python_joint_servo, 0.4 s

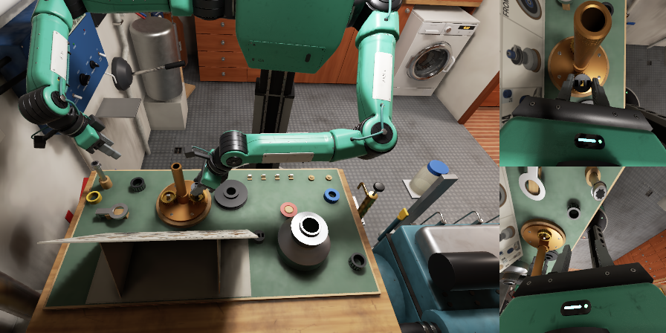R joints 92 79 -109 97 -69 84 -118, 457 -483 1095, -28 31 -91, -74 -67 0, 48. L joints 60 1 -85 83 -114 59 -12, 499 -236 1011, -1 -53 -85, -100 1 0, 35. Torso joints 835. Base. Camera 980 -78 1685, -65 0 -76, -7 100 6
right.servo_j([1.610, 1.371, -1.897, 1.690, -1.205, 1.474, -2.062])
right.gripper.move(0.048)
left.servo_j([1.055, 0.022, -1.488, 1.452, -1.984, 1.025, -0.202])
left.gripper.move(0.035)
torso.move(0.835)
base.move(0.000, 0.000, 0.000)

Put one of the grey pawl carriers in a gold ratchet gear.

left.servo_j([1.046, 0.012, -1.493, 1.424, -1.984, 1.011, -0.220])
left.gripper.move(0.027)
